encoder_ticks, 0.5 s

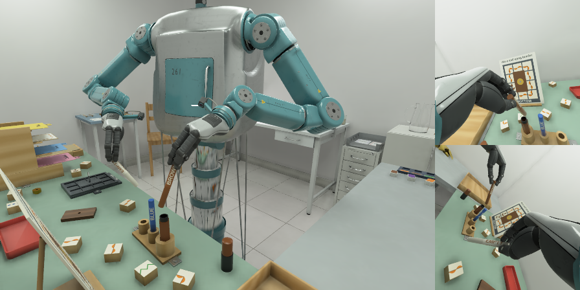R joints 28 49 -66 128 6 -42 38, 374 -80 179, 31 18 -93, 64 68 35, 8, tips 15 36 124, 22 57 125, 5 59 125. L joints -9 39 -22 136 -6 -53 72, 402 180 225, 41 -40 -82, -91 -26 -33, 5, tips 15 -36 125, 25 -56 126, 6 -57 125. Torso joints 436. Base. Camera 803 512 417, -83 -48 -28, -50 87 1
2367,2606,1299,3503,2116,1565,2478,8,15,36,124,22,57,125,5,59,125,1951,2489,1794,3597,1984,1444,2866,5,15,-36,125,25,-56,126,6,-57,125,436,0,0,2048

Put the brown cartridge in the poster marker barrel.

2367,2607,1299,3503,2116,1566,2478,0,17,47,121,21,48,122,4,56,123,1931,2448,1774,3569,1897,1448,2857,0,17,-48,121,23,-49,123,6,-52,123,436,0,0,2048
